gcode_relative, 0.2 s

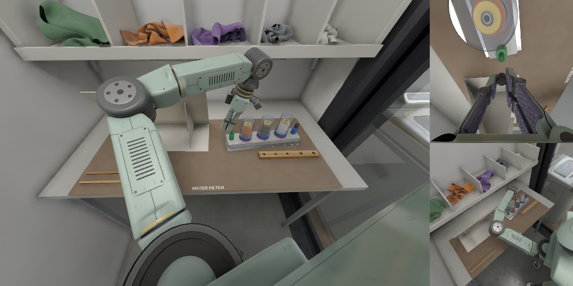R 633 -269 923, 14 26 -96, -87 49 0, 15. Base. Head -24 47. Camera 229 -32 1308, 62 -28 -73, -41 -91 0

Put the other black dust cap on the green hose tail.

G91 G1 X-10.4 Y-18.2 Z-2.7 A0.0 B0.0 C0.0 S9.4
